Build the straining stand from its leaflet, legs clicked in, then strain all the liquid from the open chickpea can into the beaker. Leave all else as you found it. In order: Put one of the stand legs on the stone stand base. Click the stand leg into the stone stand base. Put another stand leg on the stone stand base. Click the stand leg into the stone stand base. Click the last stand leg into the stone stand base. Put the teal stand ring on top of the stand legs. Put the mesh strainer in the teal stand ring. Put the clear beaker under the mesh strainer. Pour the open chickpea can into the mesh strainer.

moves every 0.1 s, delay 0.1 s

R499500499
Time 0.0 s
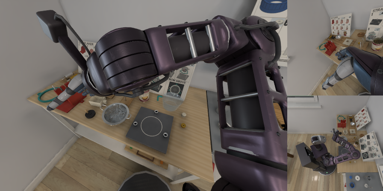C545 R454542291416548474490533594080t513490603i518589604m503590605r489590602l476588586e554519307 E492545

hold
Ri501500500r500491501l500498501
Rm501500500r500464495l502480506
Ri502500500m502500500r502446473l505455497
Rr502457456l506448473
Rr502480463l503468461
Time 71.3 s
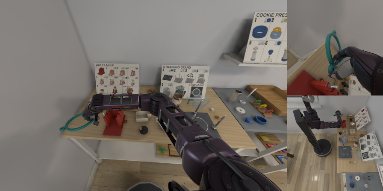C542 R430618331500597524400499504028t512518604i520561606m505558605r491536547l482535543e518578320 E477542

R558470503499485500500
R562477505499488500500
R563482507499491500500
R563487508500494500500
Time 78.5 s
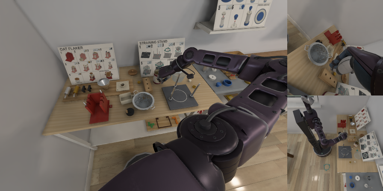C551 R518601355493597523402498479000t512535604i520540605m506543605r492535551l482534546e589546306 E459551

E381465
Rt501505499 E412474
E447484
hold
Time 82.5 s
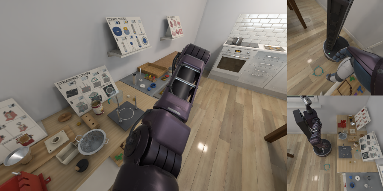C541 R535640319541586531475543413047t513509604i520569605m505569605r492534555l482533550e542531331 E423540

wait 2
R499502499e503503499
R499505499e503506499
R499508499e502510499
R499512500e500512500
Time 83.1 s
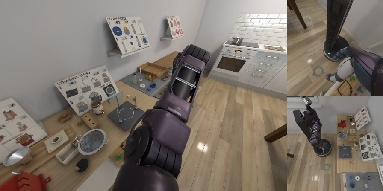C541 R535641319541586531475543413047t513509604i520569605m505569605r492534555l482533550e542531331 E423540

R499515499e500516500
R499519499e500520500
R499522499e500523500
R499526499e499526501
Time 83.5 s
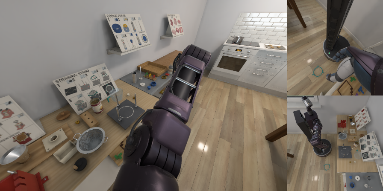C541 R535641319541586531475543413047t513509604i520569605m505569605r492534555l482533550e542531331 E423540

R499529499e498529503
R499528499e498528503
R499526499e499526502
R499523499e500524500
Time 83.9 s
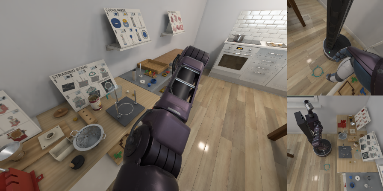C541 R535642319541586531475543413047t513509604i520569605m505569605r492534555l482533550e542532331 E423540

R499523499e500523500
R499523499e500523500
R499524499e500524500
R499524499e500525500
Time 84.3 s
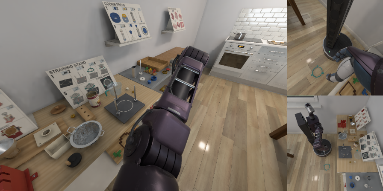C541 R535642319541586531475543413047t513509604i520569605m505569605r492534555l482533550e542532331 E423540

R499525499e500525500
R499525499e500526501
R499524500e499524501
R499523500e500523500
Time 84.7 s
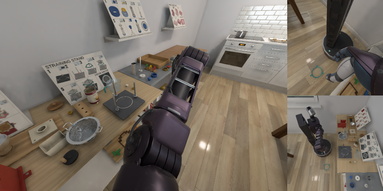C541 R535642319541586531475543413047t513509604i520569605m505569605r492534555l482533550e542533331 E423540

R499524499e500524500
R499524499e500524500
R499525499e499526501
R499524499e500525500
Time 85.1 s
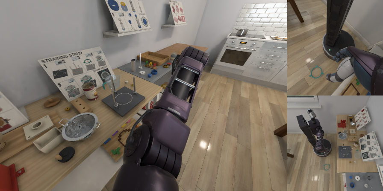C541 R535642319541586531475543413047t513509604i520569605m505569605r492534555l482533550e542533332 E423540

R500524499e500524500
R500524499e500525500
R499524499e500524500
R499525499e500526501
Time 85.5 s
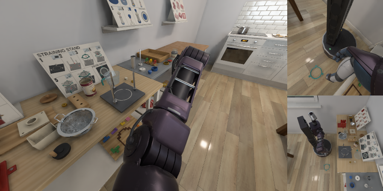C541 R535642319541586531475543413047t513509604i520569605m505569605r492534555l482533550e542532332 E423540

R499522499e500523500
R499522500e500522500
R499523500e500523500
R499525499e499525501
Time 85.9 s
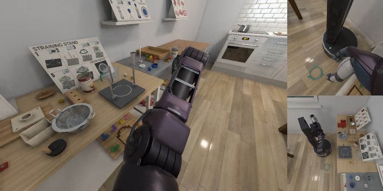C541 R535642319541586531475543413047t513509604i520569605m505569605r492534555l482533550e542533332 E423540

R500523499e500524500
R499523499e500524500
R499523499e500524500
R499524499e500525500
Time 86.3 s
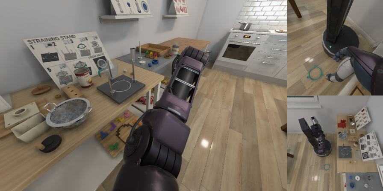C541 R535642319541586531475543413047t513509604i520569605m505569605r492534555l482533550e542532331 E423540

R500525499e500525500
R500525500e500525500
R499525500e499526501
R499524500e499525501
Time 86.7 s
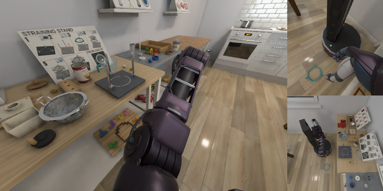C541 R535642319541586531475543413047t513509604i520569605m505569605r492534555l482533550e542532331 E423540

R499522499e500523500
R500523499e500523500
R499523499e500524500
R499522499e500523500
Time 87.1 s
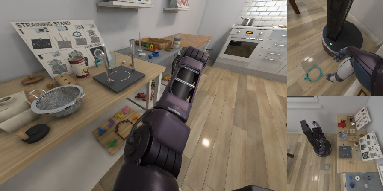C541 R535642319541586531475543413047t513509604i520569605m505569605r492534555l482533550e542532332 E423540

R499519499e501520499
R500516500e502517497
R500513500e502514497
R499509500e500510499
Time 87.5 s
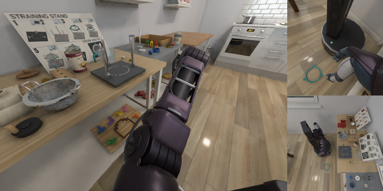C541 R535641319541586531475543413047t513509604i520569605m505569605r492534555l482533550e542532331 E423540

R499505499e500506500
hold
hold
hold
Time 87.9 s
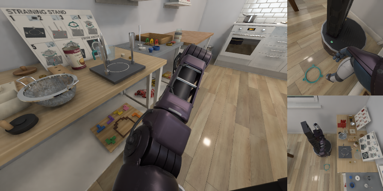C541 R535640319541586531475543413047t513509604i520569605m505569605r492534555l482533550e543531330 E423540

hold
R499503500
R499507499e499507501
R499511499e500512500
R499515499e500516499
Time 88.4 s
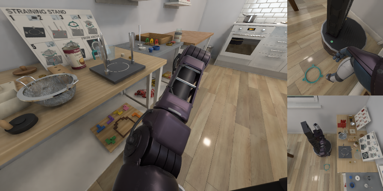C541 R535641319541586531475543413047t513509604i520569605m505569605r492534555l482533550e542531331 E423540

R500520500e500520500
R500525500e499525501
R500529499e499529502
R499531499e498532504
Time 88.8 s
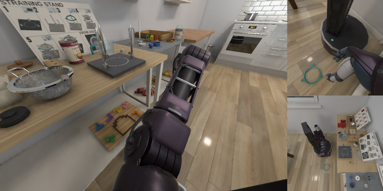C541 R535641320541586531475543413047t513509604i520569605m505569605r492534555l482533550e542530331 E423540

R499528499e499528503
R499524500e499524501
R500523500e499524500
R500525500e500525500
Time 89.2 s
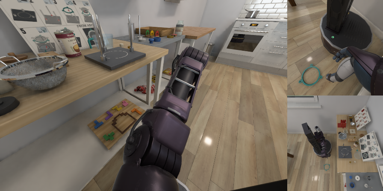C541 R535642319541586531475543413047t513509604i520569605m505569605r492534555l482533550e542531332 E423540

R500526500e500526500
R499525499e500526500
R499525499e500526500
R500525499e500526501
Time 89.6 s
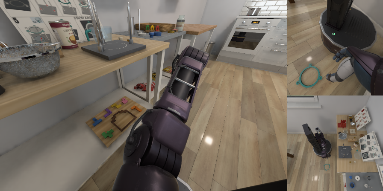C541 R535642319541586531475543413047t513509604i520569605m505569605r492534555l482533550e542531332 E423540

R500523500e500523500
R500523500e500524500
R499524500e499525500
R499526499e499527501
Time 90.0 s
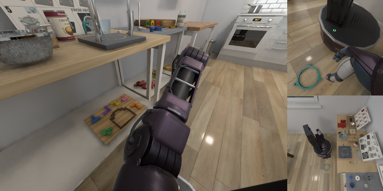C541 R535642320541586531475543413047t513509604i520569605m505569605r492534555l482533550e542531332 E423540

R499524499e500525500
R500524499e500525500
R500525500e500525500
R500525500e500526500
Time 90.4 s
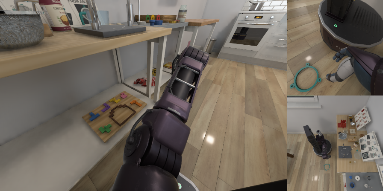C541 R535642319541586531475543413047t513509604i520569605m505569605r492534555l482533550e542531332 E423540

R500525500e500526501
R500521500e500522500
R499522500e499523501
R499521500e500522500
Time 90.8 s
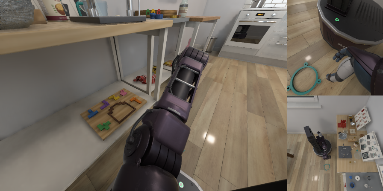C541 R535642320541586531475543413047t513509604i520569605m505569605r492534555l482533550e542532332 E423540

R500522499e500523500
R500522499e500523500
R500522499e500523500
R499522500e500523500
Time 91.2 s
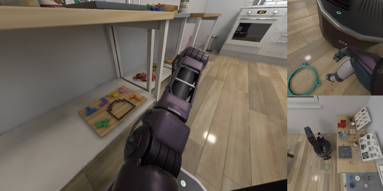C541 R535642319541586531475543413047t513509604i520569605m505569605r492534555l482533550e542531332 E423540

R500520500e501521499
R500517500e501518497
R500512500e502513497
R499507500e501508498
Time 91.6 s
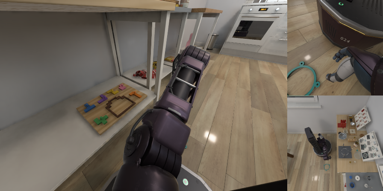C541 R536641320541586531475543413047t513509604i520569605m505569605r492534555l482533550e542531331 E423540

hold
hold
hold
R504504500500496501500
R509507499499492501500
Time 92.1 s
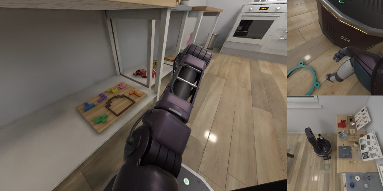C541 R535640320541586531475543413047t513509604i520569605m505569605r492534555l482533550e543531331 E423540

R517511498498487502500
R522513496498483504500
R528515494498481506500
R532515491497481508500
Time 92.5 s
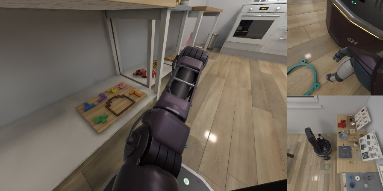C541 R541644319533588535487541410047t513509604i520569605m505569605r492534555l482533550e542532332 E423540

R538514490495482509500
R541512492494483509500
R542508497492484507500
R539506501490486505500
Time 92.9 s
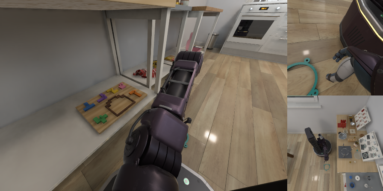C541 R553649316514592536504536407047t513509604i520569605m505569605r492534555l482533550e540536334 E423540

R537507504488486502500
R535511507487486501500
R531517513486486500500
R527524518484488500500
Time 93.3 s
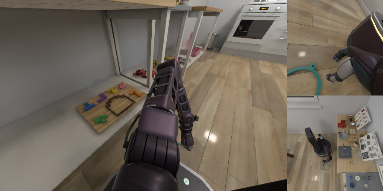C541 R567653317503597524521523405047t513509604i520569605m505569605r492534555l482533550e527548342 E423540

R522532519484491500500
R517538517486494501500
R509539512491497501500
R503535506496498500500
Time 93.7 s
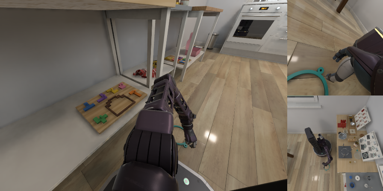C541 R576664323500600504533503406047t513509604i520569605m505569605r492534555l482533550e526566342 E423540

R500524502
hold
R500503501
hold
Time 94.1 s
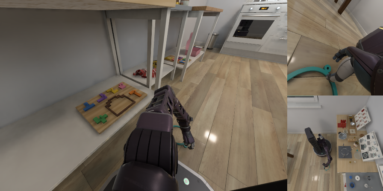C541 R577674324500600499534499406047t513509604i520569605m505569605r492534555l482533550e527577339 E423540

hold
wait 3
R501498500
R501498501
hold
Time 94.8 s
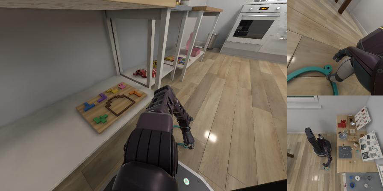C541 R577674324500600500535500406047t513509604i520569605m505569605r492534555l482533550e527577339 E423540

hold
hold
R500508500
R500516501
R500520501
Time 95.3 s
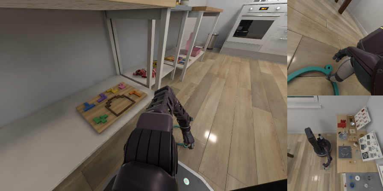C541 R577675325500600500534500406047t513509604i520569605m505569605r492534555l482533550e527578339 E423540

R500518501
R500515500
R500513500
R500507500
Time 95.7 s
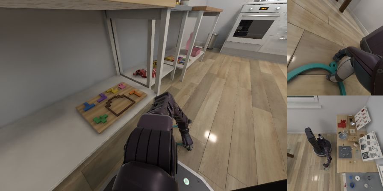C541 R577682325500600500534500406047t513509604i520569605m505569605r492534555l482533550e528585336 E423540

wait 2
Rt500505500i500495500m500496500
hold
Ri500495500
Rt500505500i500495500m500495500
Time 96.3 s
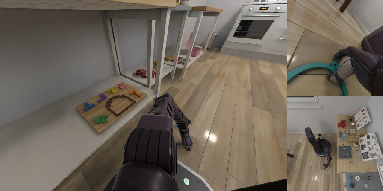C541 R578683325500600500535500406044t512510604i520567605m505567605r492534555l482533550e528587335 E423540

Ri500495500
Ri500495500m500496500
Rt501500500i500495500m500496500
Ri500495500m500496500
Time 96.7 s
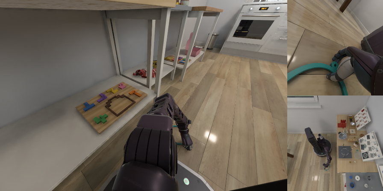C541 R578683325500600500535500406039t512512605i520564605m505563605r492534555l482533550e528587335 E423540

Rt500499500i500494500m500496500
Rm500496500
Ri500493500m500495500
Rm500495500
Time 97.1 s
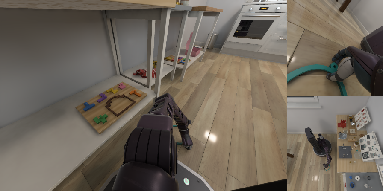C541 R578683325500600500534499406037t512511605i520563606m505558605r492534555l482533550e528587335 E423540

Ri500492499m500495500
Ri499491499m500501500
Ri499491499
Ri499492499
Ri499491499
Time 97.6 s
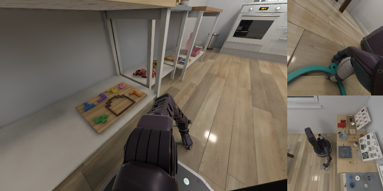C541 R578683325501600499534499406035t512510605i520559606m505556605r492534555l482533550e528587335 E423540

hold
Ri500491499
Ri500490499
Ri499489499
Ri499489499
